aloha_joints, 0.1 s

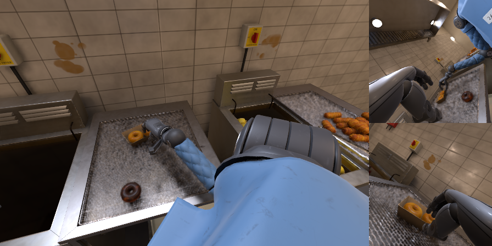R joints -3 14 22 109 9 -39 11, 501 -475 89, 52 -15 -84, 77 -34 54, 25, tips 17 26 124, 25 68 125, 6 68 125, -13 40 67. L joints 52 29 -45 90 117 -61 -64, 481 21 262, -1 -65 -76, 9 76 -65, 60, tips 16 -8 124, 27 -85 124, 6 -85 125, -13 -40 67. Torso joints 458. Camera 76 -75 611, 39 -67 -63, -86 -50 0
[0.904, 0.515, -0.780, 1.566, 2.045, -1.067, -1.121, 0.62, 0.016, -0.008, 0.124, 0.027, -0.085, 0.124, 0.006, -0.085, 0.125, -0.013, -0.040, 0.067, -0.052, 0.240, 0.376, 1.905, 0.149, -0.685, 0.186, 0.26, 0.017, 0.026, 0.124, 0.025, 0.068, 0.125, 0.006, 0.068, 0.125, -0.013, 0.040, 0.067, 0.458]

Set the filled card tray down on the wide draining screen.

[0.904, 0.515, -0.780, 1.566, 2.045, -1.067, -1.121, 0.62, 0.016, -0.008, 0.124, 0.027, -0.085, 0.124, 0.006, -0.085, 0.125, -0.013, -0.040, 0.066, -0.092, 0.251, 0.407, 2.076, 0.168, -0.824, 0.205, 0.42, 0.017, 0.016, 0.124, 0.026, 0.078, 0.125, 0.006, 0.078, 0.125, -0.013, 0.040, 0.067, 0.458]
